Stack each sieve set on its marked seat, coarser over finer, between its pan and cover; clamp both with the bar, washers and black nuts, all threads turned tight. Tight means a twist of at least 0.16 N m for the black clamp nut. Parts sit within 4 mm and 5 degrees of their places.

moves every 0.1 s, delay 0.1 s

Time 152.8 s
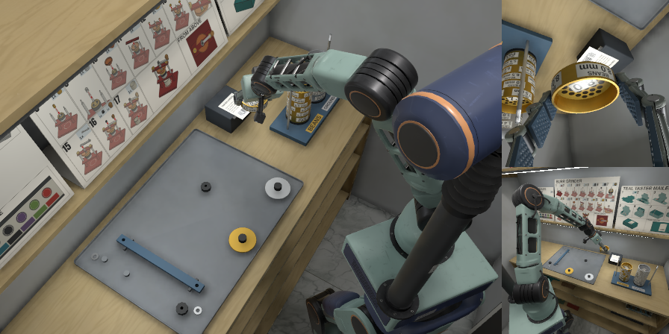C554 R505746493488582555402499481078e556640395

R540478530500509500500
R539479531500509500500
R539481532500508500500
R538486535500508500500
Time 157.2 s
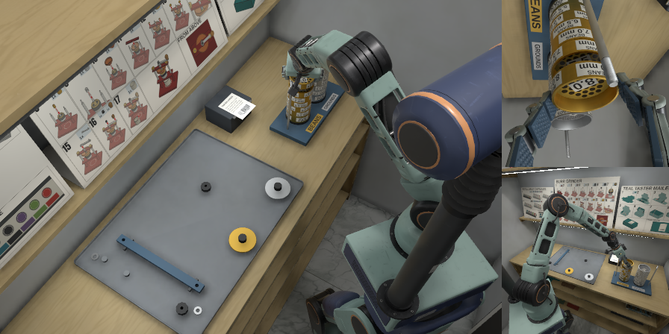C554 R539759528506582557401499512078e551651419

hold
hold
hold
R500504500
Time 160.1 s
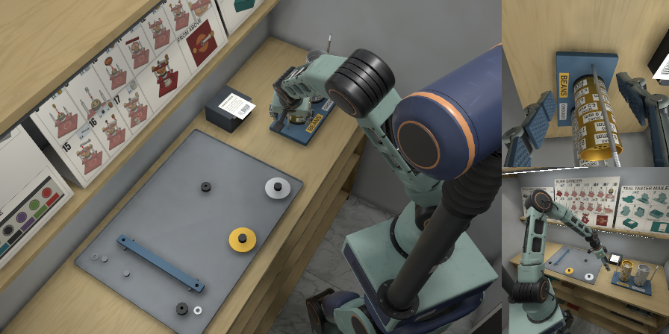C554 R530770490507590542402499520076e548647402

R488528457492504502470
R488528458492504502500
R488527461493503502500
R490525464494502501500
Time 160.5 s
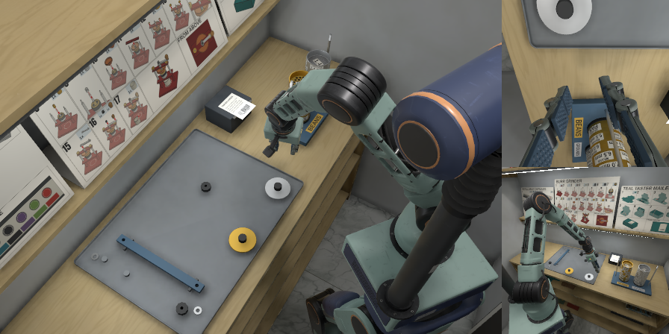C554 R524782472507595531403499526040e545649399

R492523469495502501500
R493520475
R495517481498500501500
R496514486
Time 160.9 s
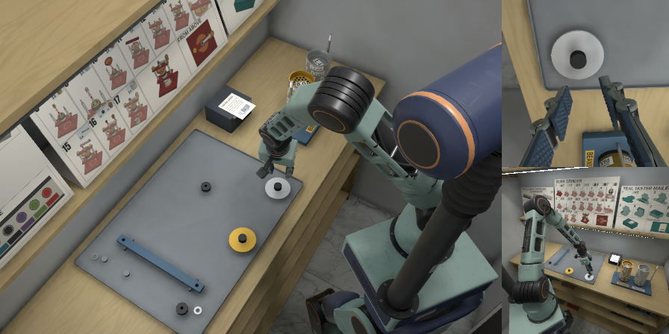C554 R521792459507596526404499528040e541652397

R498510492
R498506496
hold
R500500501
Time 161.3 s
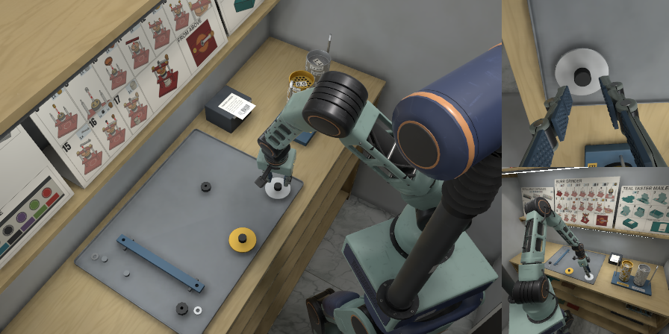C554 R520796456506597525404499528040e538654397

hold
hold
hold
R501504499
R501509499
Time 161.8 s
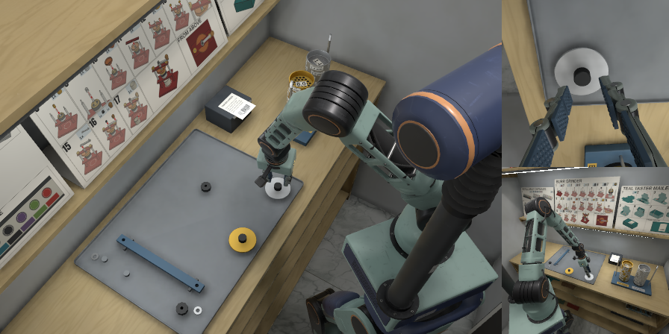C554 R520796456506597525404499528040e538654397

R501512499
R500512500
R500510500499500500500
R500507500
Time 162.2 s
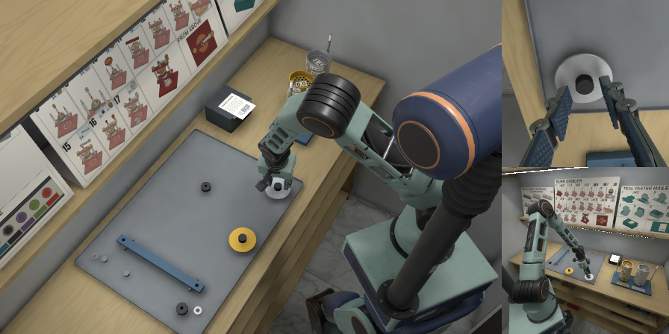C554 R521801455506597525404499528040e536657399

R500504500500501500500
hold
hold
hold
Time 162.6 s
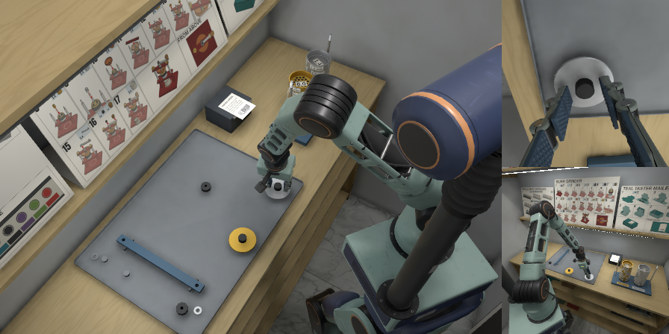C554 R520802456506597525404499529040e535659400

R500500500500500500477
hold
hold
hold
hold
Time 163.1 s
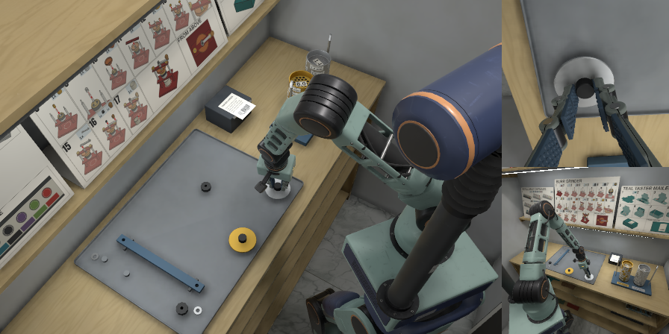C554 R520802456506597525404499529023e535659400

hold
R500500500500500500492
hold
hold
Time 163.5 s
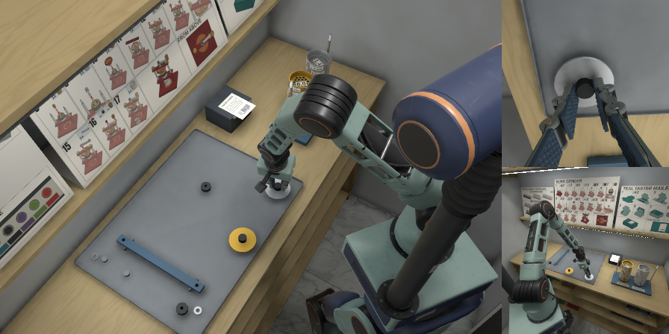C554 R520802456506597525404499529022e535659400

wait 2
R500494500
R502486502
R507481509
R513478517500499500500
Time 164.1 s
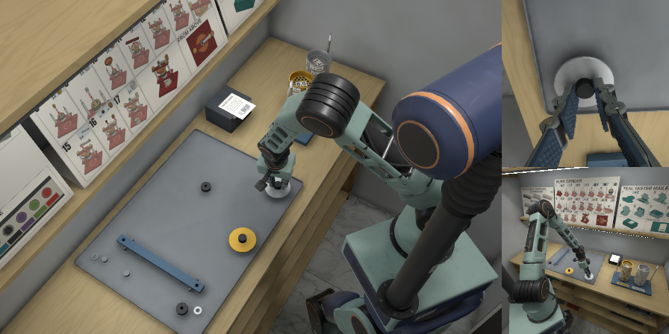C554 R521799456506597525404499529022e536657399

R518476525500497500500
R523474531500496500500
R526473535500495500500
R527473537500494499500
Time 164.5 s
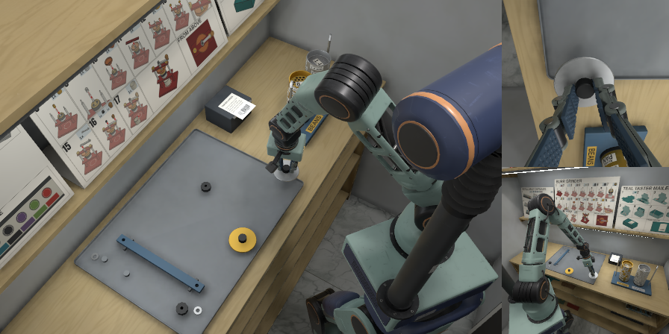C554 R528789466505597525403499525022e546649404

R527474537500493499500
R528474538500492500500
R528474538500492500500
R527474538500492500500
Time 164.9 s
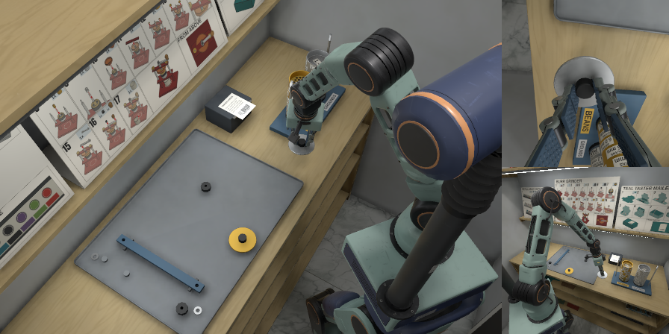C554 R540777483503597525401499515022e559643413

R527474538500492500500
R527475538500492500500
R526475539501491500500
R524475540501491500500
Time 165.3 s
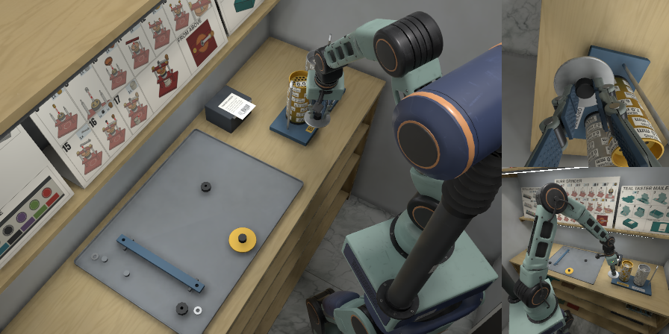C554 R552766500500597525400499502022e572640420

R523475542500492500500
R521476543500492500500
R518477545501492500500
R514479546501492500500
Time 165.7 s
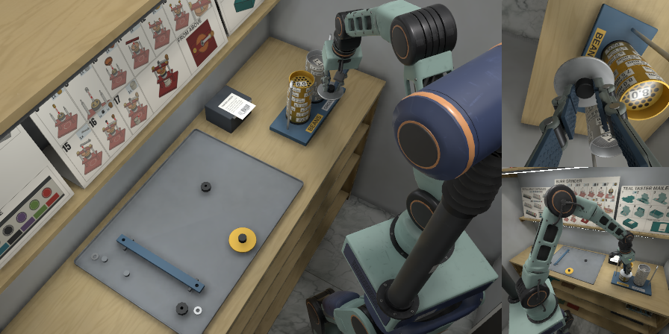C554 R562755518496597525401499489022e579641428

R505483548500493500500
R496488547500494500500
R487494542501495500500
R482499535502496500500
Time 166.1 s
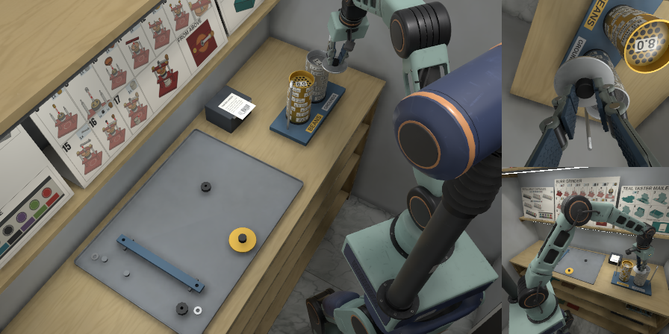C554 R564747538494597524402499479022e581649441

R482503528502497500500
R484505522
R489507515501499501500
R494508508
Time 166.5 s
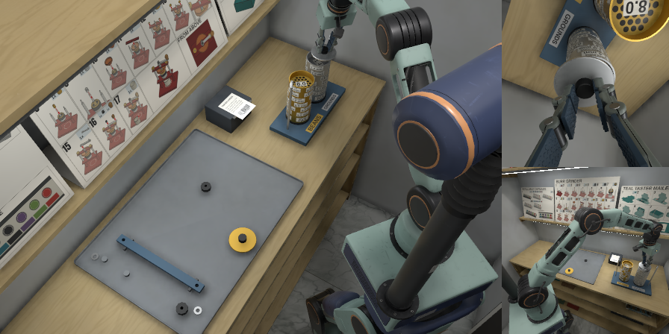C554 R557748551493597524403500474022e578659450

hold
R500501501
hold
hold
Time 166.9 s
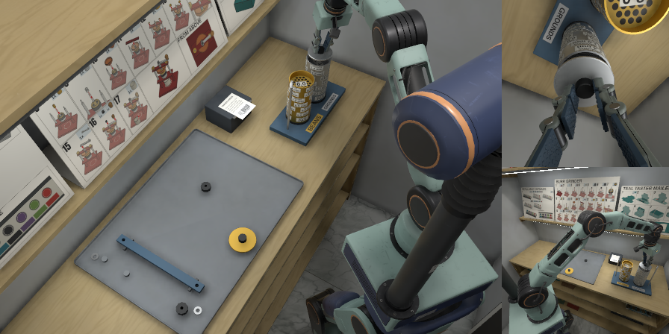C554 R555750553492597525404499473022e578662452

R500504500
R499507500
R499510501501500500500
R499510501
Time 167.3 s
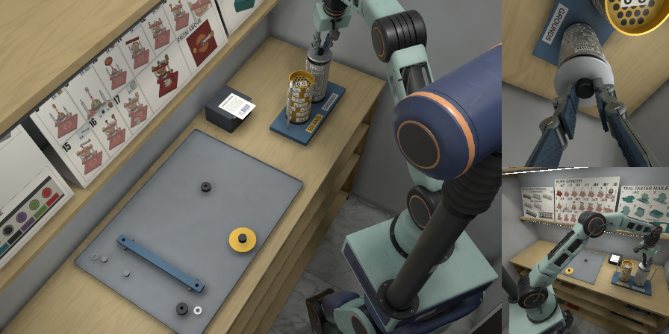C554 R555752553492596525404499474022e578662453

R500508500
R500505500
R500503500
R500502500500500500517
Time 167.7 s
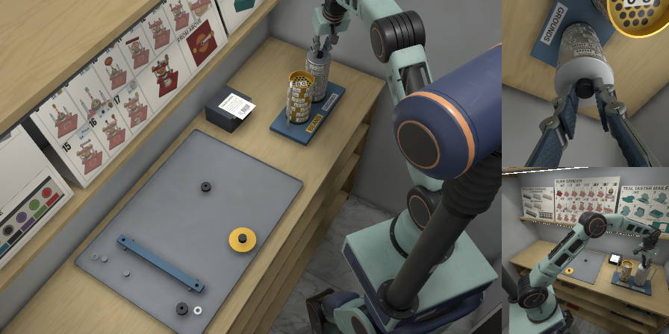C554 R555756553492596526404499474022e577663453

R500501500
hold
hold
hold
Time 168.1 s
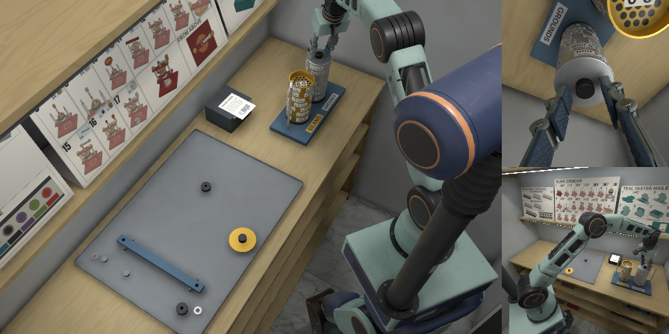C554 R555756553492596526404499474040e577663453

hold
R500493500
R501485498
R507481490
R512484479500499500500
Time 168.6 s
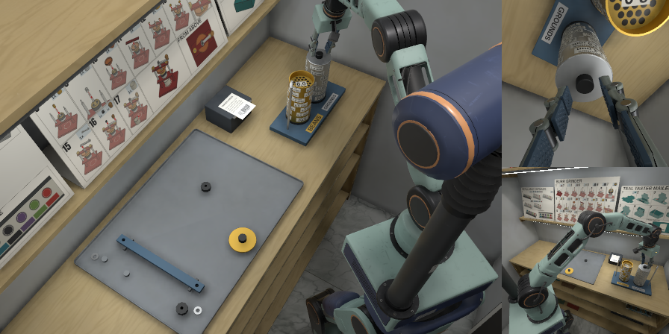C554 R556752553492596526404499474040e578662453

R513492466499496500500
R509501456498494500500
R497508452498493499500
R486511450497491499500
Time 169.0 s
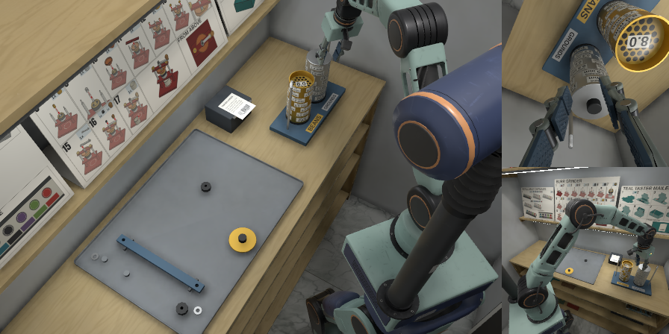C554 R560750537490596524405499468040e582650442

R479512449497490499500
R478512451497490499500
R476513451497489498500
R475513452497489498500
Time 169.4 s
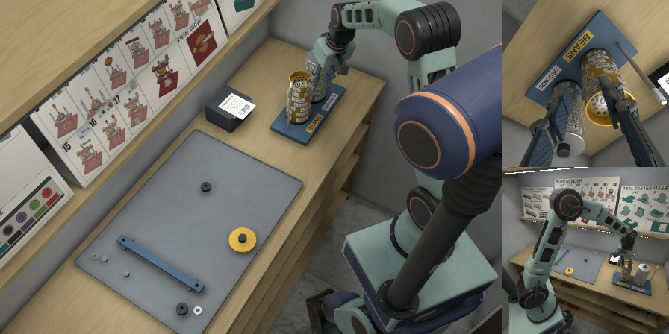C554 R551755515489597520411499454040e582642431

R475513452496489498500
R474513452496488498500
R474513453497487498500
R473513453497487498500
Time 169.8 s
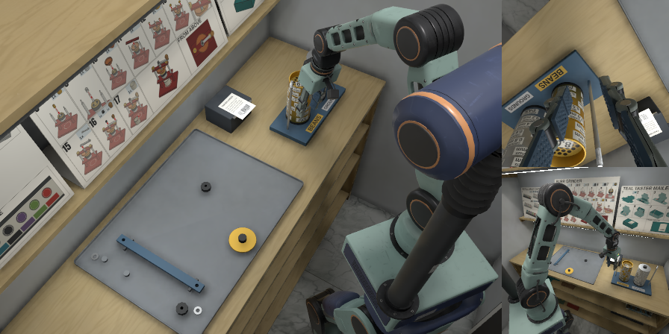C554 R541761494489598514421500439040e580639424

R474513454497488498500e489498487
R473513454497488498500
R473513454497487498500
R473514454498487498500
